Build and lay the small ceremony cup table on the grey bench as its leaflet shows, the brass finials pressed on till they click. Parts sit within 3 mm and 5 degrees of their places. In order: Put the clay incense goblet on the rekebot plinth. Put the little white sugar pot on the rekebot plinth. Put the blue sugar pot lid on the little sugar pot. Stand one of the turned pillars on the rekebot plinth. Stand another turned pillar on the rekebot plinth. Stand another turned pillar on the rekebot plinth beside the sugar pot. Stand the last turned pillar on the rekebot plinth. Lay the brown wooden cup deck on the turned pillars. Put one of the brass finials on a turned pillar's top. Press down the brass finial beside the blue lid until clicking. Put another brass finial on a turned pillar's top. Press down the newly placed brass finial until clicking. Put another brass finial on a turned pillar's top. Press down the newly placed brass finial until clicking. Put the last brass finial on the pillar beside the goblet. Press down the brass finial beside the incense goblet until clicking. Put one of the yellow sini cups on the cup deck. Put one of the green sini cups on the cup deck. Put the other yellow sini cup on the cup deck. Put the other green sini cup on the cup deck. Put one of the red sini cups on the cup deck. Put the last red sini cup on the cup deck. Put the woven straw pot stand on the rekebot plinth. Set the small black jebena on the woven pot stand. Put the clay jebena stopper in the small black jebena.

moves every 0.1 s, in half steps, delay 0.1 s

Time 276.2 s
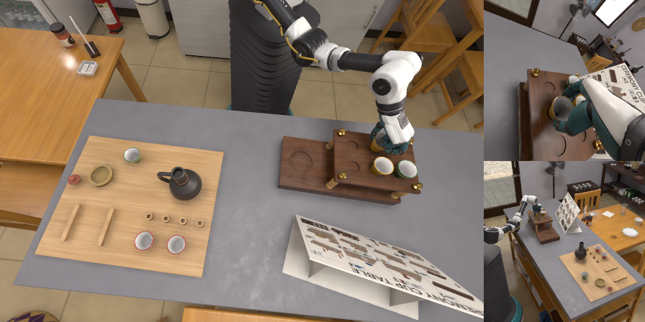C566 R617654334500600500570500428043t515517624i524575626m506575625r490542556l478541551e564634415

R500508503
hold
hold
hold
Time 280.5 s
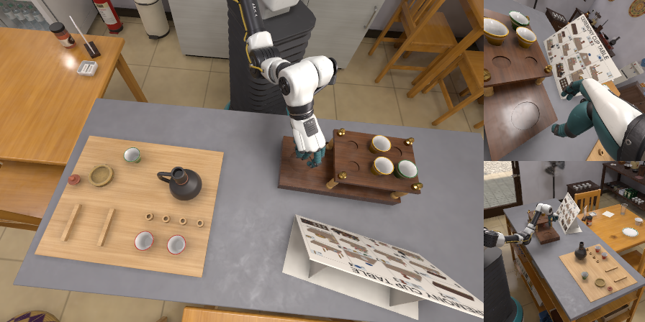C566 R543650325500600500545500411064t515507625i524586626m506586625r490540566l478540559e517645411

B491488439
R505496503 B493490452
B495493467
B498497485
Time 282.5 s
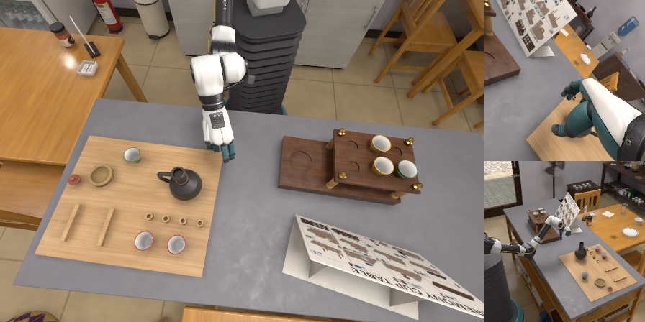C566 R489654330500600500522500402064t515507625i524586626m506586625r490540566l478540559e484649420

R386526512500514500500
R388526514500514500500
R388526514500514500500
R386526515498512501500
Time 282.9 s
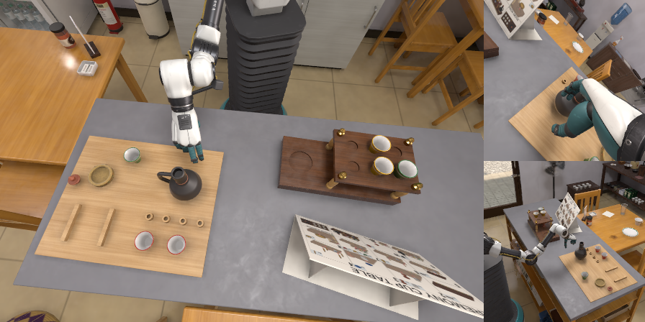C566 R467660332500600500513500401064t515507625i524586626m506586625r490540566l478540559e467651425

R385526513498512501500
R388526514500514500500
R388526514500514500500
R389526512500514500500
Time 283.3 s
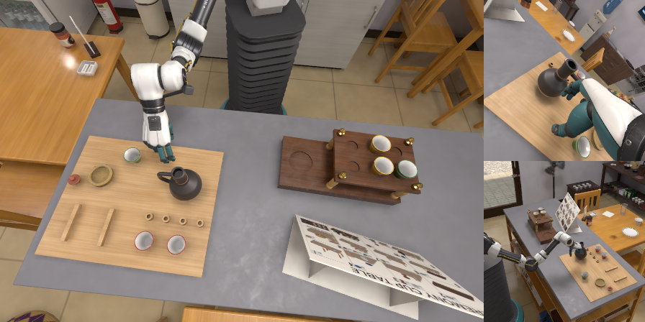C566 R444666334500600500504500400064t515507625i524586626m506586625r490540566l478540559e453649431

R388528514498514501500
R388526514498514501500
R390526514498512501500
R398526513500512500500
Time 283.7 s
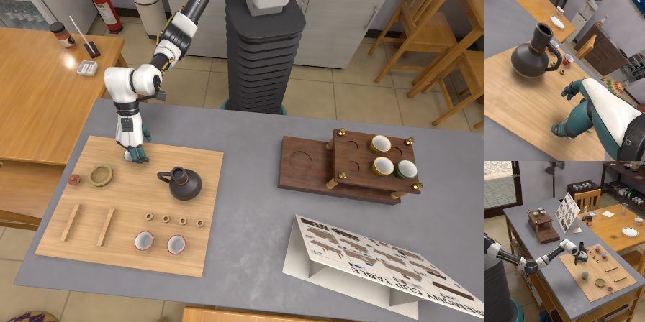C566 R422672336500600500495500400064t515507625i524586626m506586625r490540566l478540559e444644434

R426526511
R459528507498506501500
R485518504
hold
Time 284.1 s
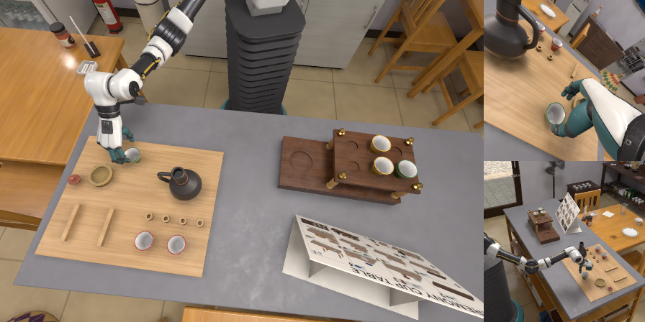C566 R409678337500600500490500400064t515507625i524586626m506586625r490540566l478540559e443642434

R501496504
hold
hold
hold
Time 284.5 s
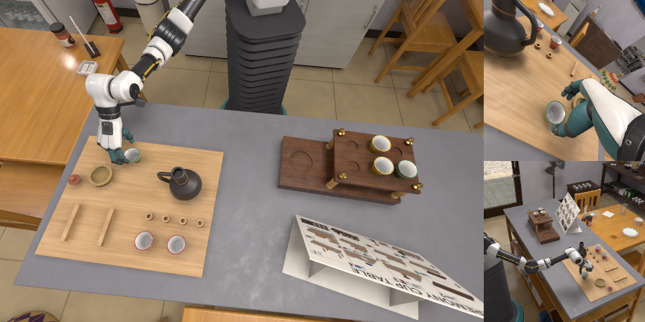C566 R409678337500600500490500401064t515507625i524586626m506586625r490540566l478540559e443642434

hold
hold
R503494503
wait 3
R501508504
R501522504
R501534504
R503536503
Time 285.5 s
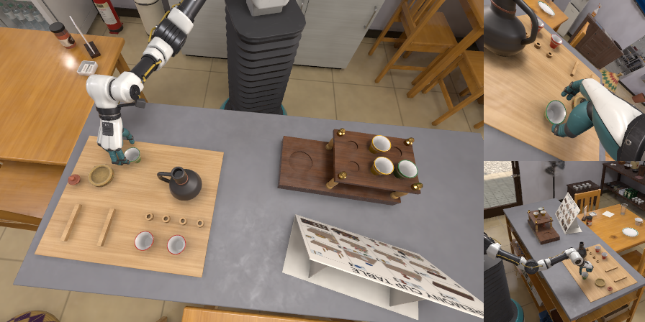C566 R408682337500600500490500401064t515507625i524586626m506586625r490540566l478540559e444643434

R503530503
R503522503
hold
hold
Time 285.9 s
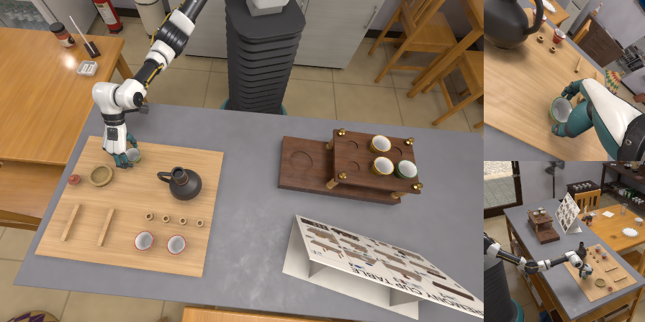C566 R408688337500600500490500401064t515507625i524586626m506586625r490540566l478540559e445644434

hold
R501496504t500504500i500496500m500495500
hold
Rm500495500
Rt500503500i500496500m500495500
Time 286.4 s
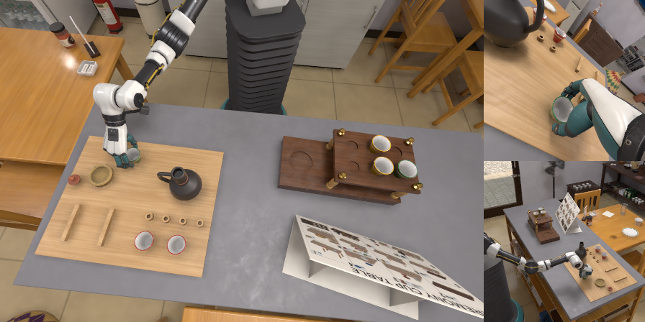C566 R408688337500600500490500401057t515511625i524583626m506582625r490540566l478540559e445644434

Rt500504500i500496500m500495500
Ri500495500m500495500
Rt500504500i500494500m500495500
Rt500504500i500494500m500495500
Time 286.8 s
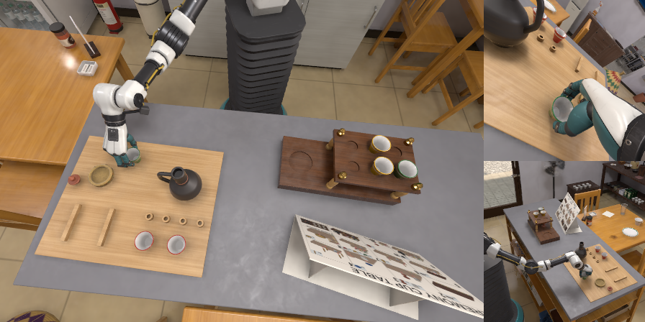C566 R408688337500600500490500401048t515514625i524578626m506576625r490540566l478540559e445644434

Rt500499500i500494500m500499500
Rt500503499i500498499m500498499
Rt501510499i499497499m500496499r500500498l501500499
Rt501516498i499495499m500494498r500500497l501500497
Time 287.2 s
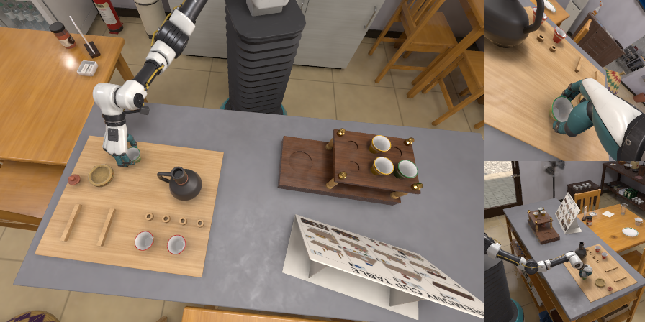C566 R408688337500600500490500401045t515514624i524574626m506574625r490540566l478540559e445644434

Rt501516498i499493499m500493498r500500497
Ri499491499m500492498r500500497l501500497
R505490503r500500497
R510474502r500500497l500500498
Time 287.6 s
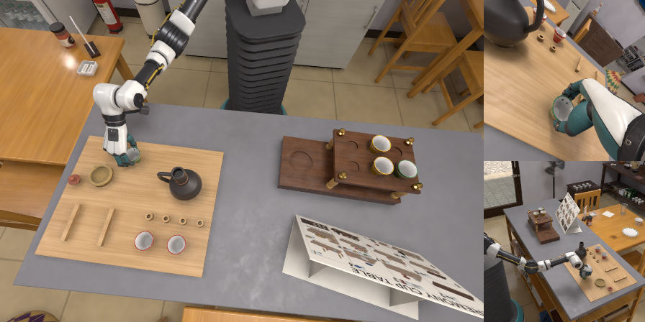C566 R408688337500600500490500401043t515516624i524574626m506573625r490540562l479540556e445644434

R520452502t501515498r500500497l500500498
R540430499
R563416495r500501498l500501498
R577408494
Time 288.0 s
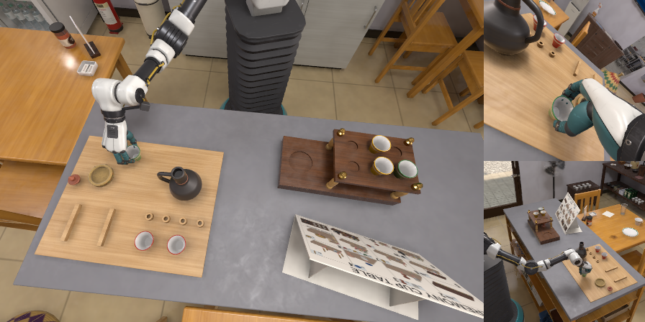C566 R415677336500600499490499401043t515516624i524574626m506573625r490540558l479540553e444644434

R582406493
R582408493r500501498l500501498
R583410492
R588416491
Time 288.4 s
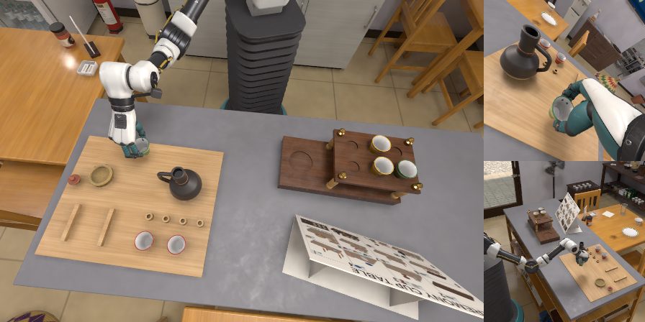C566 R429662335500600499490499401043t515516624i524574626m506573625r490541557l478541551e450644430

R594422489r499502499
R599430489
R602434490
R602440490
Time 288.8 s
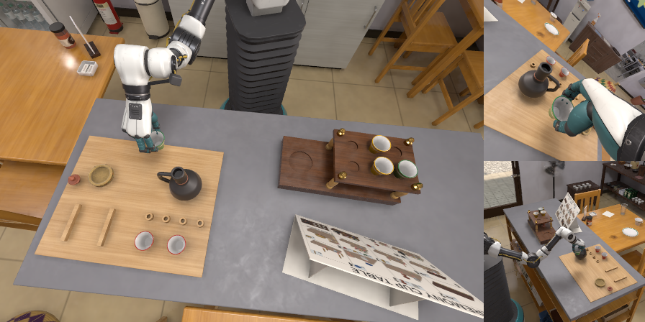C566 R449646332500600499490499401043t515516624i524574626m506573625r490543556l478542551e463642421

R598448491
R582460493
R559470496
R530484499
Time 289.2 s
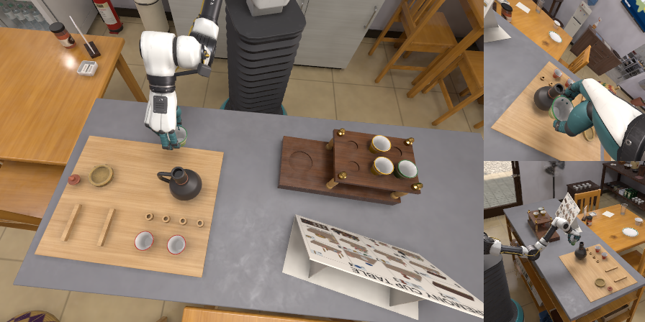C566 R464639330500600500490500401043t515516624i524574626m506573625r490543556l478542551e476639416

R511492501
hold
Rt500515497
hold
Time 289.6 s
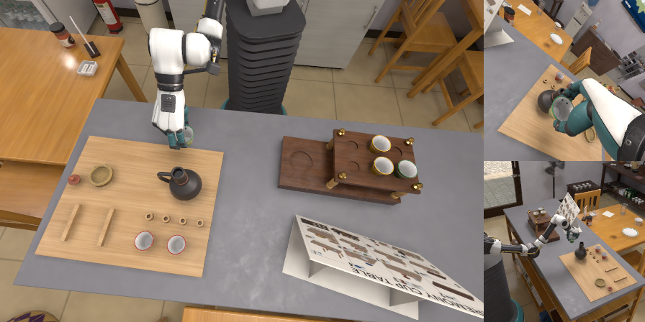C566 R466638329500600500490500401042t515516624i524574626m506573625r490543556l478542551e477639415

B500499503
B501497511
B503494524
B505491536
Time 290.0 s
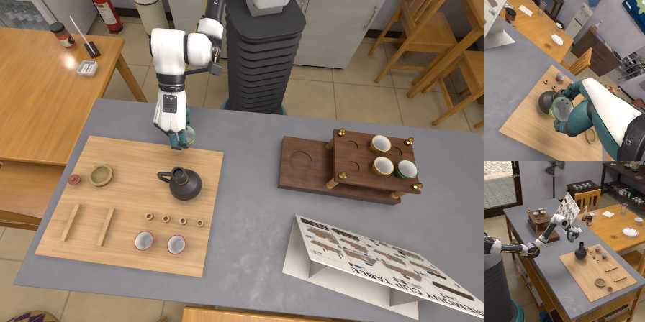C566 R470638328500600500492500400042t514516624i524574626m506573625r490543556l478542551e479639413

B507488548
B508486558
B509484567
B510482574
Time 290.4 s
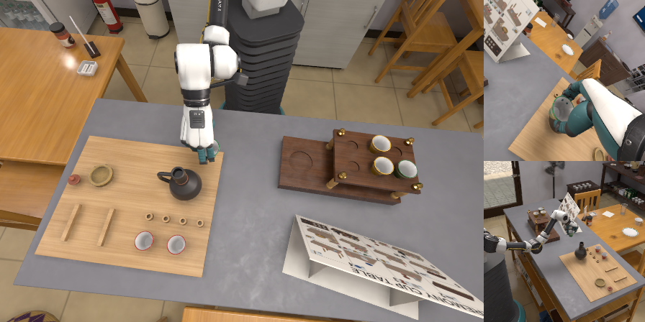C566 R497638314500600500510500400042t514516624i524574626m506573625r490543556l478542551e490639400

B510481577
B511481580
B511481579
B510482577
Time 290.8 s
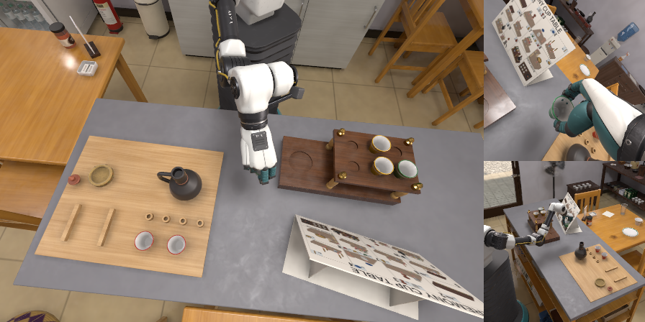C566 R530638304500600500529500404042t514516624i524574626m506573625r490543556l478542551e509639386

B509483573
B509484566
B508486557
B506488547
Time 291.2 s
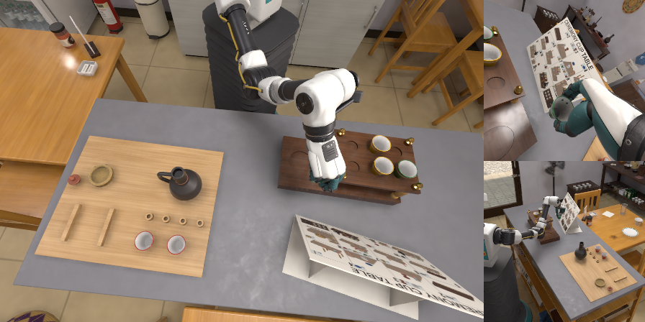C566 R566638302500600500548500412042t514516624i524574626m506573625r490543556l478542551e528639378

B504491536
B503494524
B502498511
hold
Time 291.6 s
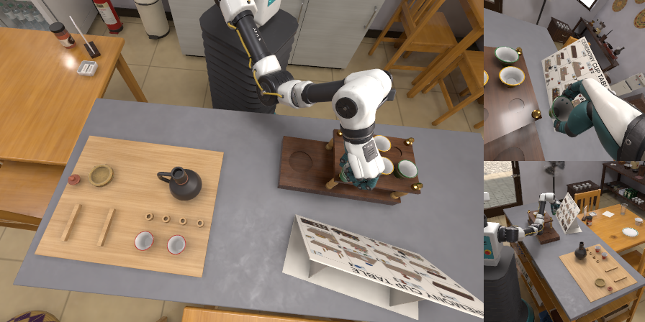C566 R582638303500600500556500417042t514516624i524574626m506573625r490543556l478542551e535639376

hold
hold
hold
hold
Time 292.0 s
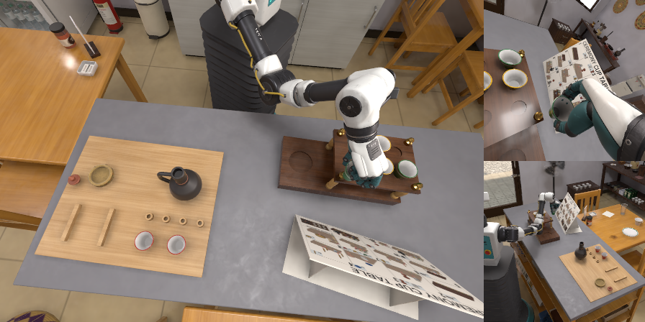C566 R582638303500600500556500417042t514516624i524574626m506573625r490543556l478542551e535639376

hold
hold
hold
R514488512
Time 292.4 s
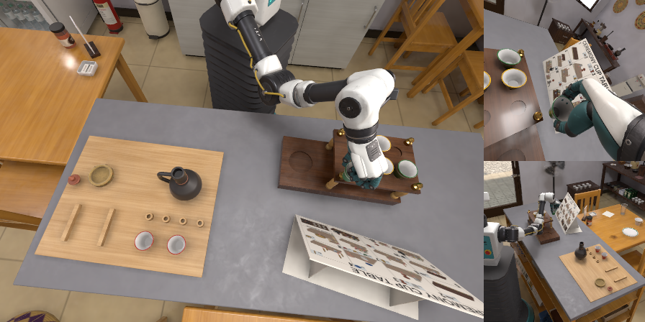C566 R582638303500600500556500417042t514516624i524574626m506573625r490543556l478542551e535639376

R531480519
R559480535
R578486545
R594490553
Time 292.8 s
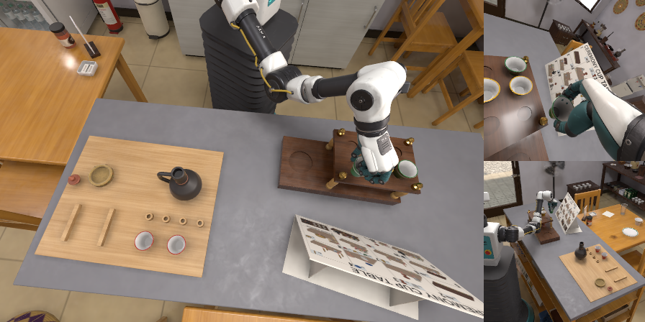C566 R592636308500600500556500417042t514516624i524574626m506573625r490543556l478542551e544637380

R596492556
R596498556
R596504556
R595510554
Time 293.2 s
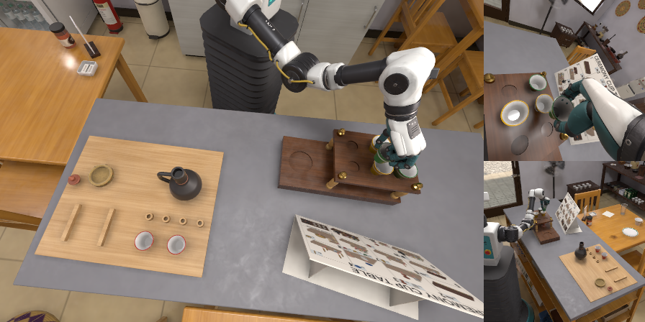C566 R613636320500600500556500417042t514516624i524574626m506573625r490543556l478542551e556633389

R595514554
R594520553t502515498
R586526549
R567538538
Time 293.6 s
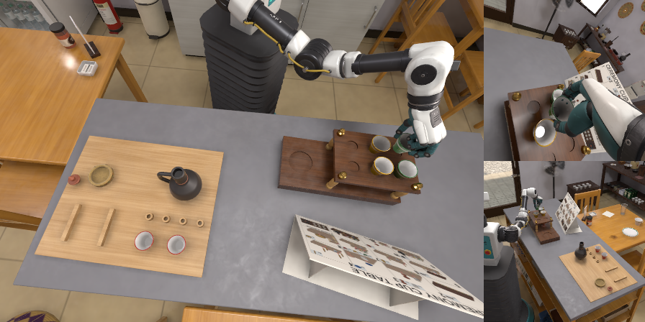C566 R631641329500600500556500417042t515516624i524574626m506573625r490543556l478542551e565628398

R544548526
R521550514
R506544508
R498526504
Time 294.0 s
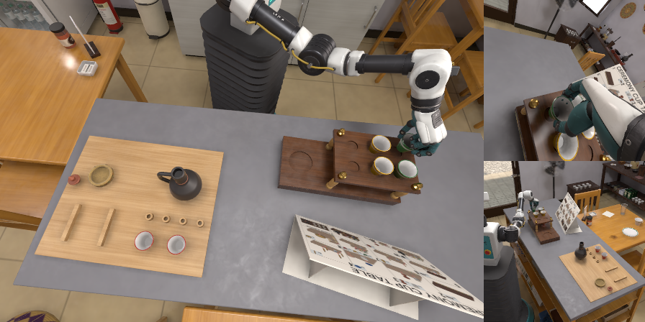C566 R635651331500600500556500417042t515516624i524574626m506573625r490543556l478542551e566631402

hold
hold
R500496503
hold
hold
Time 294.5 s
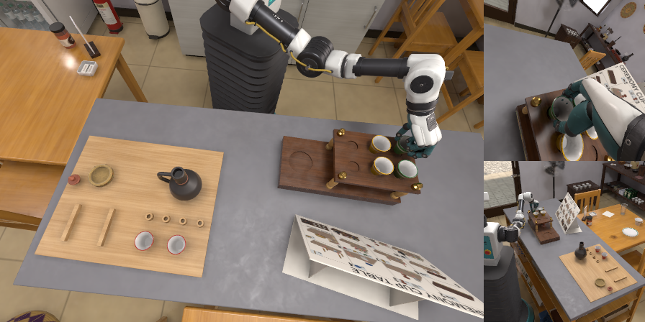C566 R635652331500600500556500417042t515516624i524574626m506573625r490543556l478542551e566632402

R498504501
R496510501t500515498
R496516501
R498514501
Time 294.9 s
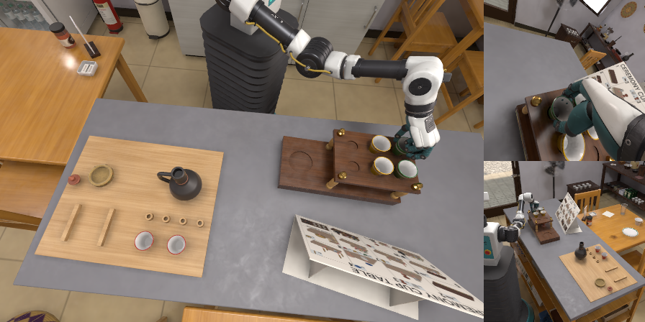C566 R635654331500600500556500417042t515516624i524574626m506573625r490543556l478542551e566633402

R500508503
hold
hold
hold
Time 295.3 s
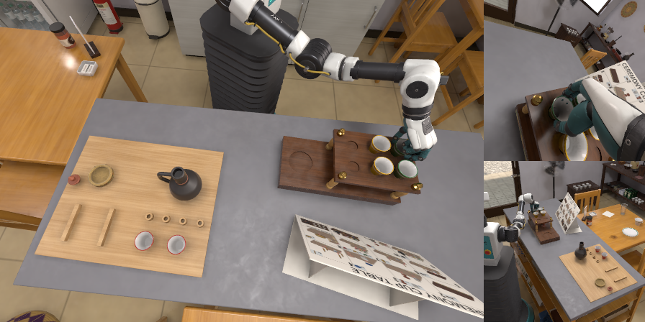C566 R635655331500600500556500417045t514514624i524574626m506573625r490543556l478542551e565634402

Rt500507499i500496499m500496499
Rt500499500i500499500m500499500
Rt500498500i500502500m500502500
Rt500497500i500505500m500505500
Rt500491500i500513500m500513500r500499502l500499501
Rr501497503l501498505
Rt501496500i500507500r500498506l500499504
Ri500501500r500499504l501498504
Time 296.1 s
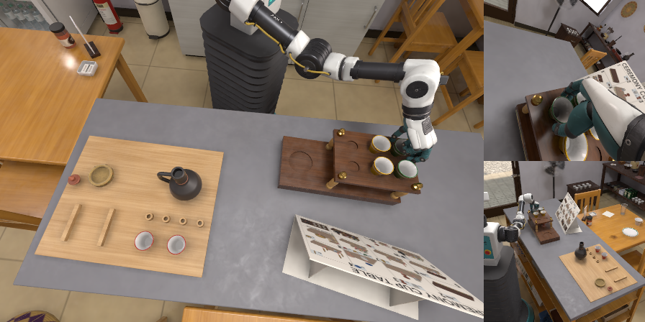C566 R635655331500600500556500417065t515506624i524587626m506586625r490540559l478540554e565634402

R497486503l500499504
R496464501r500500502l501500504
R477448490500502500500r500500502
R447446476500508500500r500500502
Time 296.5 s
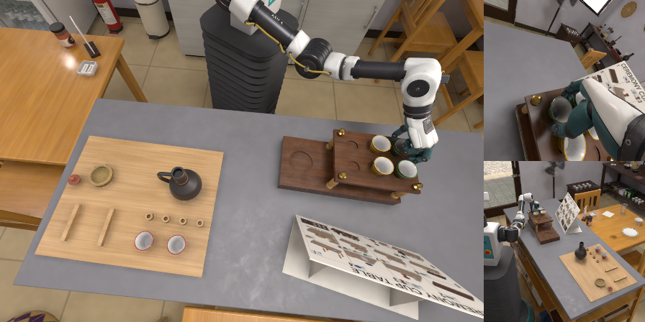C566 R634652330500600500556500417065t515507624i524587626m506587625r490540562l479539558e565632401

R419450460500512500500r500500502l500500501
R406450450500514500500r500500502
R400452447500512500500r500500502
R398456446501514502500
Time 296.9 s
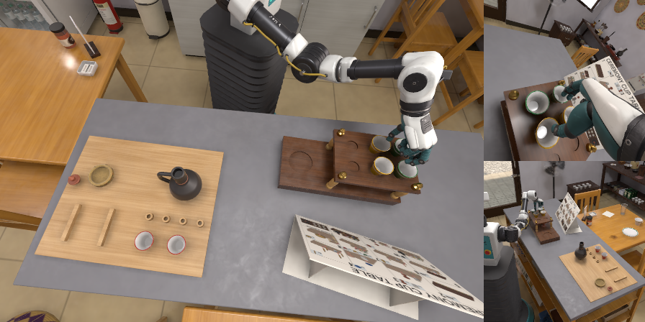C566 R619642322501600500550499413065t515507624i524587626m506587625r490540565l479539560e559634393

R398466446501514502500
R396476445500514500500
R394492444498514501500
R394506444498516501500
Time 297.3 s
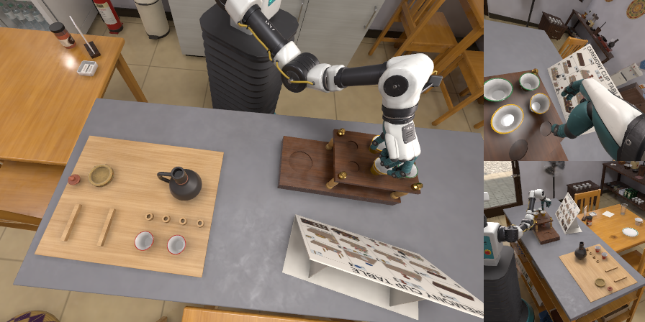C566 R596637309500600500540500408065t515507624i524587626m506587625r490540566l479539560e549636384

R396520445500516500500
R399532445500514500500
R402538448500514500500
R404540451500512500500
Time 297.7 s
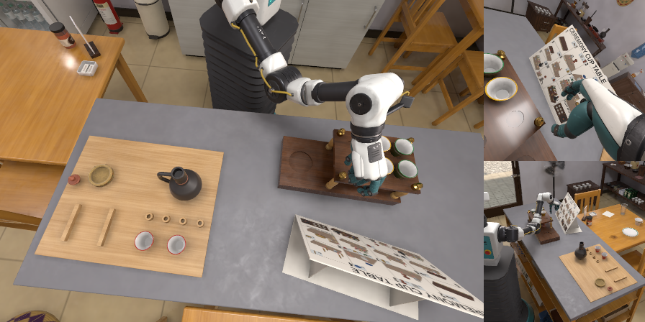C566 R579642299500600500532500405065t515507624i524587626m506587625r490540566l479539560e534641377

R416534457500512500500
R435526467500510500500
R459516481
R482506494
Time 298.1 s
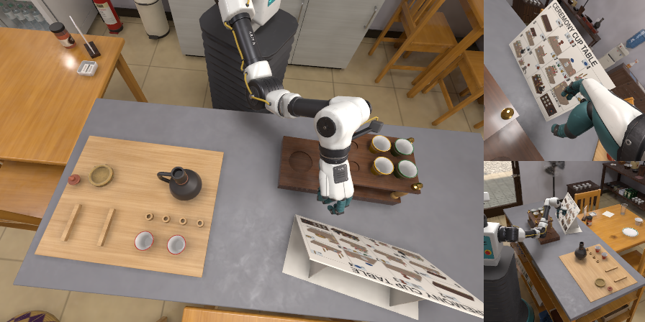C566 R563649290500600500525500403065t515507624i524587626m506587625r490540566l479539560e523643373

hold
hold
hold
hold
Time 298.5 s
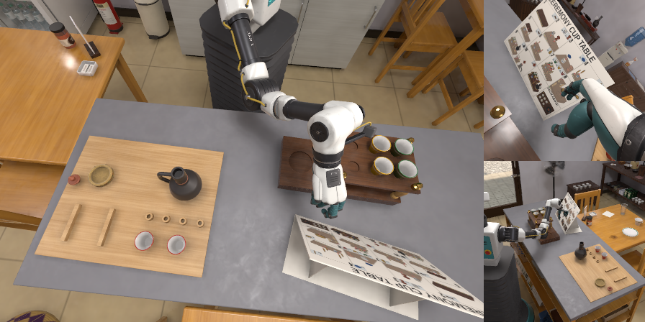C566 R563650290500600500525500403065t515507624i524587626m506587625r490540566l479539560e523644373

B499499500
hold
B497498500
B496498500
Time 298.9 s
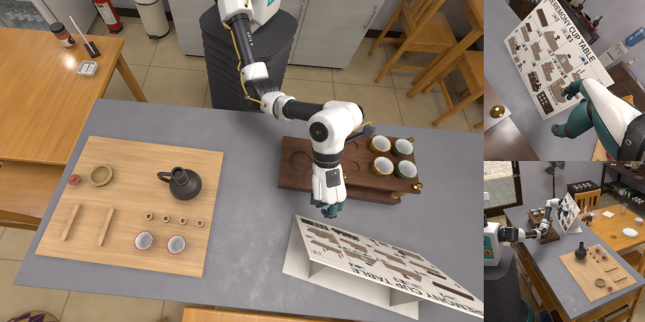C566 R562650290500600500525500403065t515507624i524587626m506587625r490540566l479539560e522644373

B496497500
B495497500
B494496500
R500496503 B493495500
